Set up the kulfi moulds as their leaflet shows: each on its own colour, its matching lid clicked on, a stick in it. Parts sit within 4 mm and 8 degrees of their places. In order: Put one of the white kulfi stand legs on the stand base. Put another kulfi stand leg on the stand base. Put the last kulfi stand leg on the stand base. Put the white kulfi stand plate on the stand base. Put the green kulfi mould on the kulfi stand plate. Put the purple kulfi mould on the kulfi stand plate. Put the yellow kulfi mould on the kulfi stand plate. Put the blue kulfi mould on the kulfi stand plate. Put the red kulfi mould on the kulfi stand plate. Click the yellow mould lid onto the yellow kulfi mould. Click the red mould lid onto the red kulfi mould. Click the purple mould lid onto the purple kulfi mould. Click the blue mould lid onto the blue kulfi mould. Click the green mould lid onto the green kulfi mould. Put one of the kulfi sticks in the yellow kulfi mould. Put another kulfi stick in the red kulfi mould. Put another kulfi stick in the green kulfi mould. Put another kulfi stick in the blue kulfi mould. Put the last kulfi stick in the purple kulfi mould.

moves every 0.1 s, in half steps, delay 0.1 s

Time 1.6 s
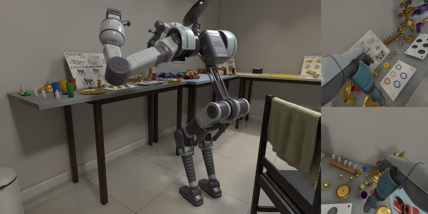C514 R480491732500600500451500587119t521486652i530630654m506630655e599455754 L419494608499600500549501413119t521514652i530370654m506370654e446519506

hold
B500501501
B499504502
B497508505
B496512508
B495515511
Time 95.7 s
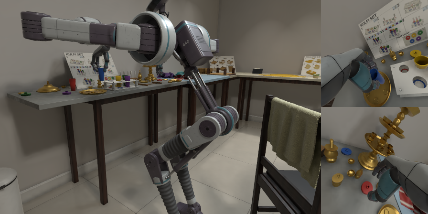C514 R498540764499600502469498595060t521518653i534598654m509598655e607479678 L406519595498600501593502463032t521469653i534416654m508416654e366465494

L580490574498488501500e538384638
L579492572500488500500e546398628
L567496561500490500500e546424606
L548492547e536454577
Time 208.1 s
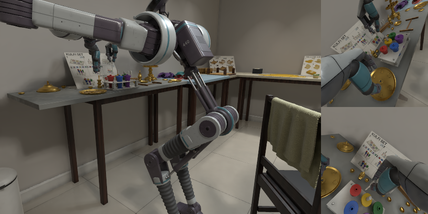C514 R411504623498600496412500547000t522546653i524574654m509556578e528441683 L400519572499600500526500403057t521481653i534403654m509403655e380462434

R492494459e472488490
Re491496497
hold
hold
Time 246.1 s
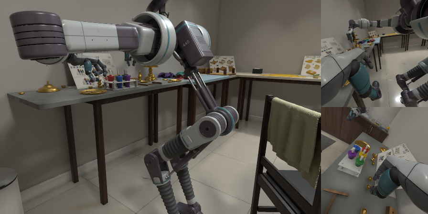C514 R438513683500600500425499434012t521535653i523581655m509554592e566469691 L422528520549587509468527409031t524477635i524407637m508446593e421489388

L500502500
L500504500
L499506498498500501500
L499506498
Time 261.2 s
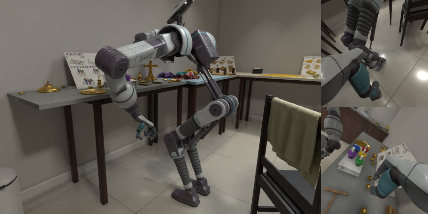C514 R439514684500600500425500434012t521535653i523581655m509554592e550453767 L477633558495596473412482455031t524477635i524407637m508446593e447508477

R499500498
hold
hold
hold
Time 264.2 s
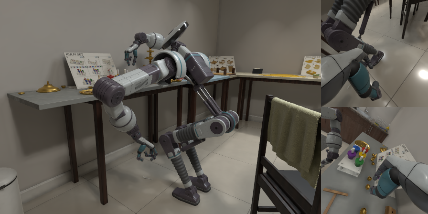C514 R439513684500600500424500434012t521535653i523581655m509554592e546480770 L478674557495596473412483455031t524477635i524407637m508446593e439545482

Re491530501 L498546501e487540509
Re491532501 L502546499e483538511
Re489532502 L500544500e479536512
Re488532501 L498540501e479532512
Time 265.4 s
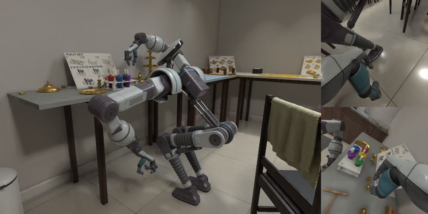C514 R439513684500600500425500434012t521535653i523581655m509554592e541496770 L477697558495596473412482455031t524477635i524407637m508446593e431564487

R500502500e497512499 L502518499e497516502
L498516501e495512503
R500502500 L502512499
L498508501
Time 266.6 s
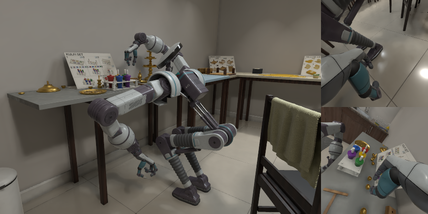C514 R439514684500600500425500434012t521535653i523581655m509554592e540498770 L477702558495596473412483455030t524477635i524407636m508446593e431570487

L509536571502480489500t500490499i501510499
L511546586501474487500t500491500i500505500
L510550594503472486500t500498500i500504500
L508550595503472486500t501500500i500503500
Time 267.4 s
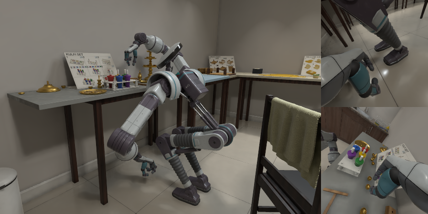C514 R439514684500600500425500434012t521535653i523581655m509554592e540498770 L481720593523595478432499426014t524467633i526418635m508446593e454616493

L489552591500474486500t500498500i500501500m500500501
L483552590500476486500t500498500i500502500m500500499
L476552590497478485500i500498501m500500501
L467554589497480485500
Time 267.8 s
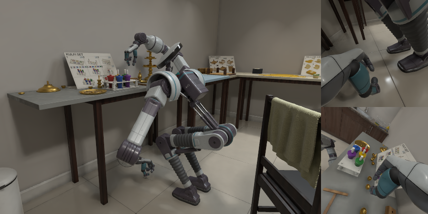C514 R439514684500600500425500434012t521535653i523581655m509554592e540498769 L479730612537591483447506415011t524465633i526420635m508446592e460634505

L459552587496482483500
L455552585493484483500
L449552582492488484500
L445552580492490484500
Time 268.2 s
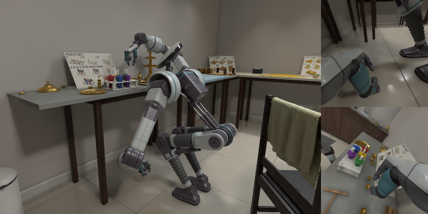C514 R439514684500600500425500434012t521535653i523581655m509554592e540498769 L472741630551585485459509409012t524465633i526419636m508446593e460649525

L441550577492490484500
L443546574492490484500
L451538561494492487500
L465528545496494491500
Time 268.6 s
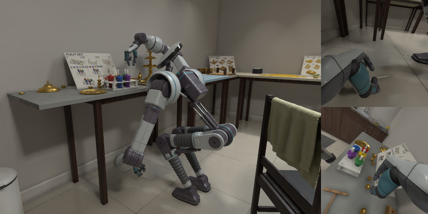C514 R439514684500600500425500434012t521535653i523581655m509554592e540498769 L460750646563576484466508406012t524465633i526419636m508446593e457658547

L480516525
hold
hold
hold
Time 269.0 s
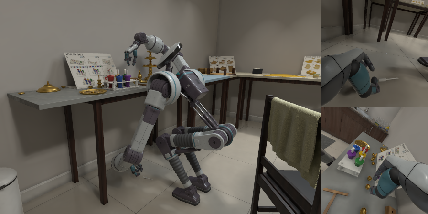C514 R439514684500600500425500434012t521535653i523581655m509554592e540498770 L457753651566574485468509406012t524465633i526419636m508446593e456659552

hold
hold
L499502498
hold
hold
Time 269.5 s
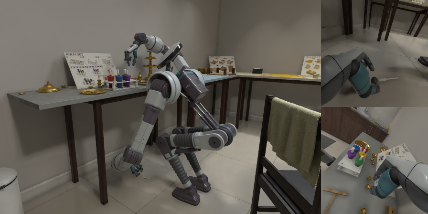C514 R439514684500600500425500434012t521535653i523581655m509554592e540498770 L457753651565574485468508406012t524465633i526419636m508446593e456659552

hold
L516506492500502500500
L532512486500504500500
L541516482500506500500
L538516485500506500500
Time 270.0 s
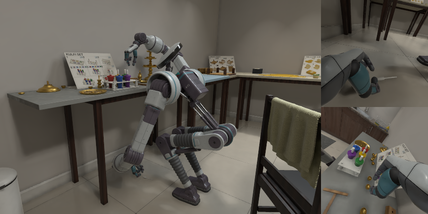C514 R439514684500600500425500434012t521535653i523581655m509554592e540498770 L461755649565574483467508406012t524465633i526419636m508446593e458660551

L532518486
L525518491500502500500
L513512494500502500500
hold
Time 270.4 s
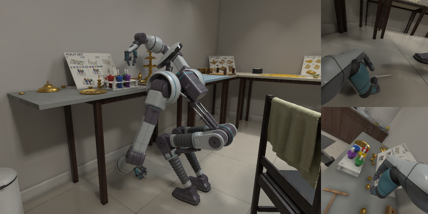C514 R439514684500600500425500434012t521535653i523581655m509554592e540498770 L467759646565574482464508407012t524465633i526419636m508446593e461660550

hold
hold
L498508501
L498516501
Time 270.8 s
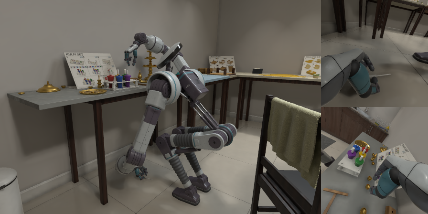C514 R439514684500600500425500434012t521535653i523581655m509554592e540498770 L467759646564574481464508407012t524465633i526419636m508446593e460660551

L499520503
L501518502
hold
L502506499t499500501
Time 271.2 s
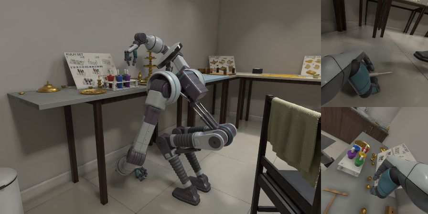C514 R439514684500600500425500434012t521535653i523581655m509554592e540498770 L467762646565574481464508407012t526465632i526419636m508446593e461661553

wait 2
Lt498497501i500504500
L503504498500500500500t498496501i500505500
Li500505500
Li501505499
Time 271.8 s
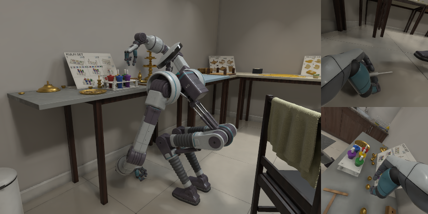C514 R439514684500600500425500434012t521535653i523581655m509554592e540498770 L466762646564574481464507407008t526463633i526422636m508446593e460661553

Li501505500
Lt498497500i501505500
Lt498497500i500505500
Lt498496500i500505500
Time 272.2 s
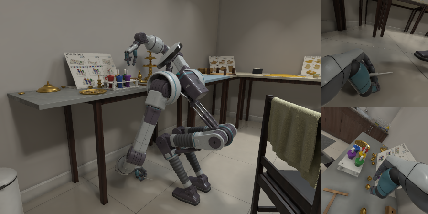C514 R439514684500600500425500434012t521535653i523581655m509554592e540498770 L466762646564574481464507407004t526462633i527428636m508446593e461661553

Lt498496500i500505500
Lt498495500i500501500
Lt498498499i500501499
Lt499496498i501503498m500500497
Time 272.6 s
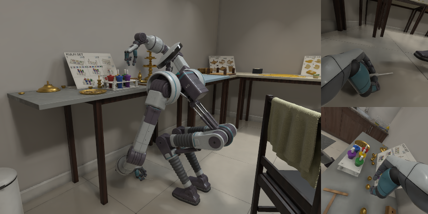C514 R439514684500600500425500434012t521535653i523581655m509554592e540498770 L467762646564574481464507407001t526460634i527431636m509446593e460661553

Lm500501496
Li501504498
L503500501t498496499m500500496
L503496501m500500496
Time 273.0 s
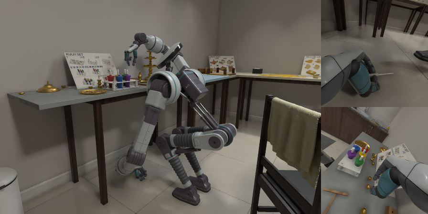C514 R439514684500600500425500434012t521535653i523581655m509554592e540498770 L467762646564574481464508407000t526460633i528432635m509447589e461661553

L503490501t499496499m500500496
L501484502i500503499m500500496e492492488
L500480500t501497499i500502499m500499497
L500480500m500499499
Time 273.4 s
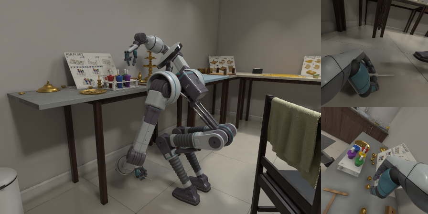C514 R439514684500600500425500434012t521535653i523581655m509554592e540498770 L467760646564574481464508407000t524460633i527432635m509446584e460660551

L500480500m500499501
L500478500
L500482500
L500490500
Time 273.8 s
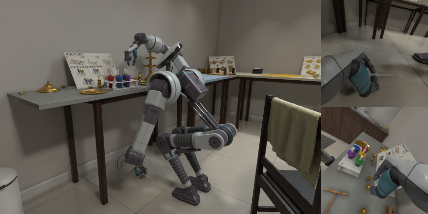C514 R439514684500600500425500434012t521535653i523581655m509554592e540498770 L467755646564574481464508407001t524460633i527432635m509445584e459659548

hold
hold
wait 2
L500498500
Re503498501 L500494500e506498501
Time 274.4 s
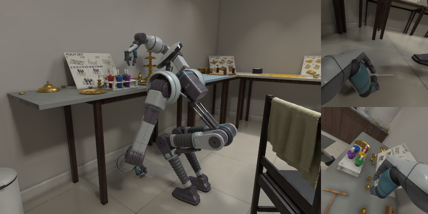C514 R439514684500600500425500434012t521535653i523581655m509554592e540498770 L467755646564574481464508407001t524460633i527432635m509445584e459659548

R500502500e503496501 L500490500e511494502
Re504494502 L500486500e511490502
Re504492502 L500484500e508488502
Re506488501 L500480500e508484502
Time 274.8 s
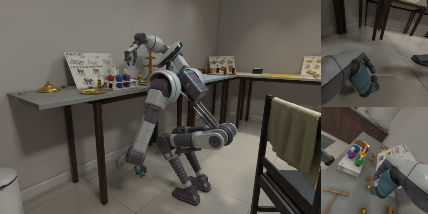C514 R439514684500600500425500434012t521535653i523581655m509554592e540496770 L467752646564574481464508407001t524460633i527432635m509445584e461657548

Re506486501 L501476502e508480502
R500502500e506486501 L498472501e508476502
Re507484503 L498470501e509472503
Re508480502 L500468500e509468503
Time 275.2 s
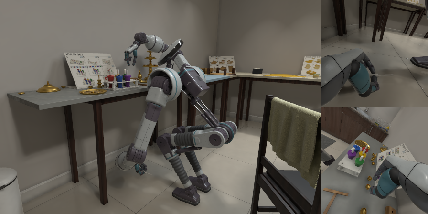C514 R439514684500600500425500434012t521535653i523581655m509554592e541493770 L467747646564574481464508407001t524460633i527432635m509445584e463653548

Re510478501 L500464500e508466504
Re510478501 L500462500e508464504
Re510474501 L498460501e509460506
R498502501e510472501 L499458503501500502500e510458508
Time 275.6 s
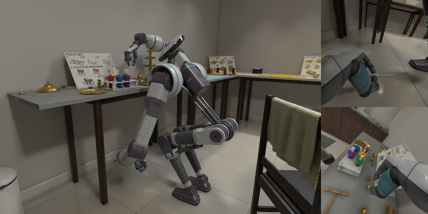C514 R439514684500600500425500434012t521535653i523581655m509554592e543488770 L467739646564574481464508407001t524460633i527432635m509445584e464645549

Re512472499 L498456501e510456508
Re512472499 L500456500e509454506
Re512472499 L500454500e509454506
Re512472499 L500452500e509454506
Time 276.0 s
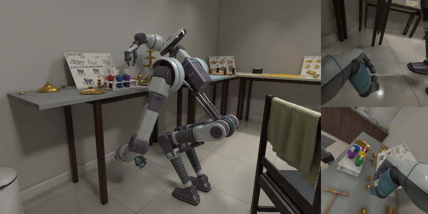C514 R439514684500600500425500434012t521535653i523581655m509554592e545482770 L466730647564575482464508407001t524460633i527432635m509445584e466635550

Re511470498 L500452500e509454506
Re509470499 L500452500e509454506
R502500499e509472499 L500452500e509454506
Re509472499 L500452500e506454506
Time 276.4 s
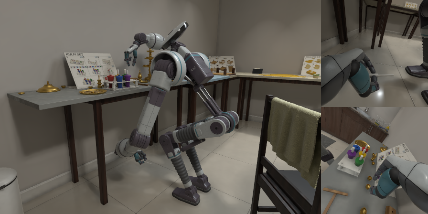C514 R439514684500600500425500434012t521535653i523581655m509554592e547476769 L466720647564575482464508407001t524460633i527432635m509445584e469626551

Re508470497 L500454500e506454506
Re508470497 L500456500e507456507
Re508470497 L500458500e508456509
Re506470498 L500458500e508456509
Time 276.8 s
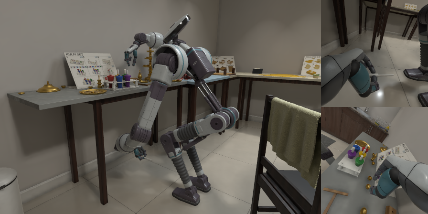C514 R439514684500600500425500434012t521535653i523581655m509554592e548470769 L466710647564575482464508407001t524460633i527432635m509445584e470616552

Re506470498 L500458500e507456507
Re506472498 L500458500e506458506
Re506472498 L500458500e506458506
Re505472497 L500460500e507458507
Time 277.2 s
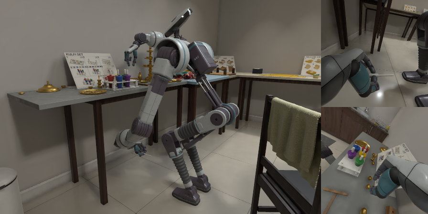C514 R439514684500600500425500434012t521535653i523581655m509554592e549464768 L466702647564575482464508407001t524460633i527432635m509445584e472607554

Re503472498 L502464499e507458510
Re503470498 L502466499e505458511
Re503474498 L502468499e506464508
Re503480498 L500470500e506472506
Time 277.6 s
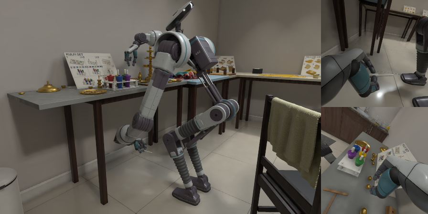C514 R439514684500600500425500434012t521535653i523581655m509554592e550458768 L467694647564575482464508407001t524460633i527432635m509445584e473599555

Re502484499 L502474499e505478504
R501498502e502484499 L498476501e504480502
Re502486499 L500480500e504482502
L500482500e504486502
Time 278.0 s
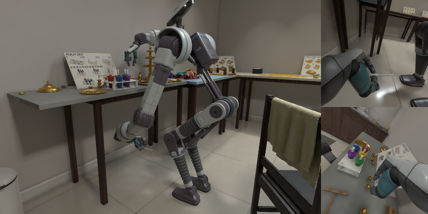C514 R439514684500600500425500434012t521535653i523581655m509554592e550455768 L467689647564575482464508407001t524460633i527432635m509445584e474595556

R500498500 L502486499e504490502
L502490499e504494502
L500494500499500498500e504496502
L500496500e502500503
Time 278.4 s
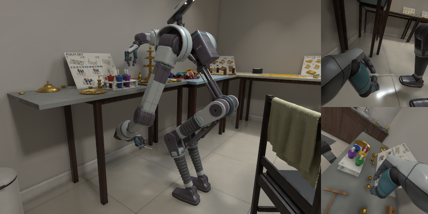C514 R439514684500600500425500434012t521535653i523581655m509554592e550453767 L467686646564575482464508407001t524460633i527432635m509445584e475593556

R500498500
hold
hold
hold
L507486481504498507500
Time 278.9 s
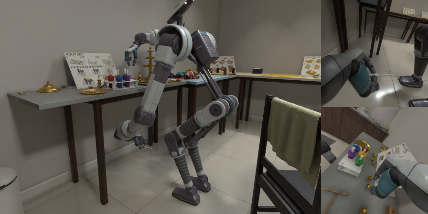C514 R439514684500600500425500434012t521535653i523581655m509554592e550453767 L467686646564574481464508407001t524460633i527432635m509445584e475593556

L515470457509496511500
L521456431515492516500
L526444420519488518500
L530438408522486522500m500500501
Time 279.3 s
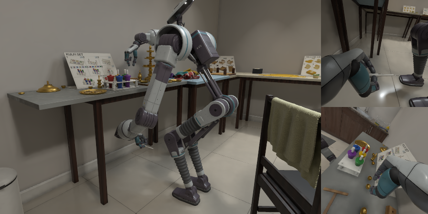C514 R439514684500600500425500434012t521535653i523581655m509554592e550454767 L470680637558581489466512407001t525460633i527431635m509445584e484590533

L529436406524486522500t501497499
L526434406524486522500t501496499i500504499m500500499
L523434408523486521500m500500498
L521432409523488521500m500500497
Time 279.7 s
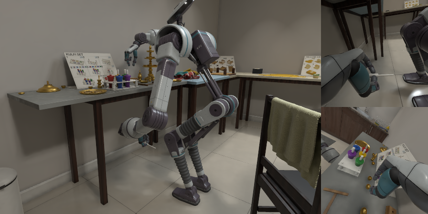C514 R439514684500600500425500434012t521535653i523581655m509554592e550454767 L474667619543590508473521406001t525459633i527432636m509445584e499578503

L517430410523488523500i501504498e587422392
L512428413523488523500e590420404
L506426415521490524500e587418418
L498424420519492526500
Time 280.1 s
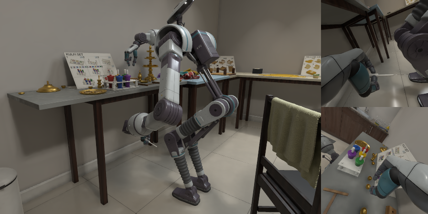C514 R439514684500600500425500434012t521535653i523581655m509554592e550453767 L477652601526593526477532408001t525460633i528432636m509445582e517562483

L493420423517494525500
L484418429514496524500
L478416433514498524500
L472416439511500524500
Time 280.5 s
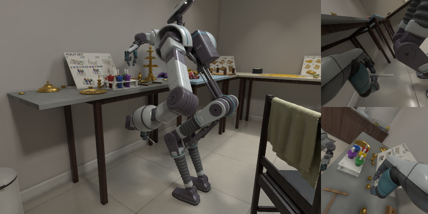C514 R439514684500600500425500434012t521535653i523581655m509554592e550453767 L474636586508593537474537411001t525460633i528432636m509445582e531546472

L468414444509502525500
L462412450507504524500
L459410453507506524500
L456410459504508524500
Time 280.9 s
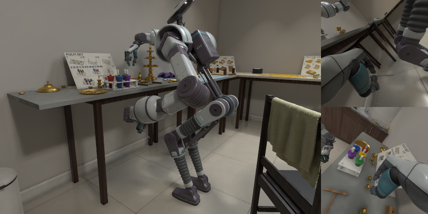C514 R439514684500600500425500434012t521535653i523581655m509554592e550453767 L467617575493590542465537414001t525460633i528432636m509445582e539535467

L455408465503508522500
L454406470503510522500
L455404475504512521500
L455402479504512521500e488474486
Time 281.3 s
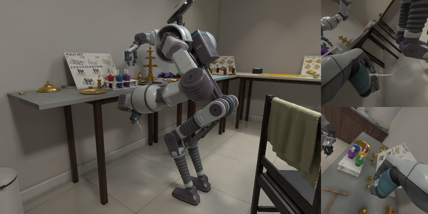C514 R439514684500600500425500434012t521535653i523581655m509554592e550453767 L457598568482587545454533417001t525460633i528432636m509445582e540528464

L456400484502514521500
L457400490500516519500
L462398497502518518500
L465396502504518517500e459488489
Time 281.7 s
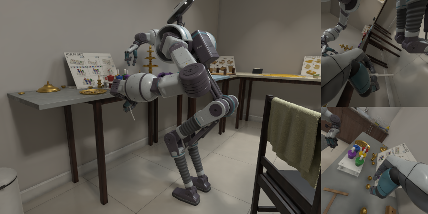C514 R439514684500600500425500434012t521535653i523581655m509554592e550453767 L449577565475584548441526423001t525460633i528432636m509445582e535524461

L469396508504520514500e446486488
L474396515503522512500e441488486
L480394520505522511500e435494493
L484394527507524510500e428492492
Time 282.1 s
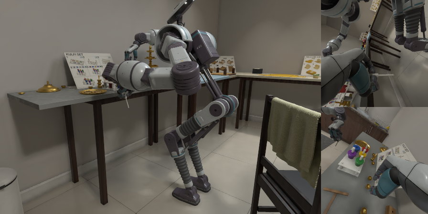C514 R439514684500600500425500434012t521535653i523581655m509554592e550453767 L444556567474581553429521433001t525460633i528432636m509445582e523522459

L489396534506524508500e417490495
L490398543507524507500e407486497
L491402552507524507500e399484500
L488410561509520506500e392482507
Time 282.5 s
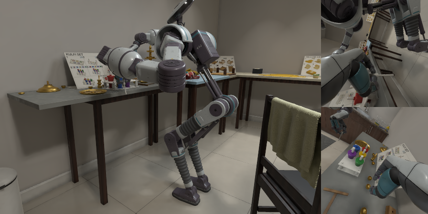C514 R439514684500600500425500434012t521535653i523581655m509554592e550453767 L442534574479577560417519447001t525460633i528432636m509445582e505518458

L485416568509518506500e386480513
L479426576509514506500e386470513
L471436584510508508500e388460519
L466446590510504508500e390454525
